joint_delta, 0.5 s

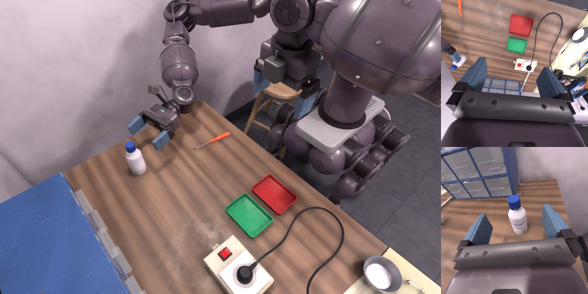R joints 81 71 -68 108 151 47 109, 814 -215 826, 97 22 -12, 22 -98 0, 94. L joints 132 66 -70 114 -71 98 -101, 628 100 1062, 0 0 -100, 0 100 0, 94. Torso joints 87. Camera 995 357 1405, -42 -51 -75, -76 64 -2

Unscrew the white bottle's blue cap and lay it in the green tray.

R491440506407458463522473
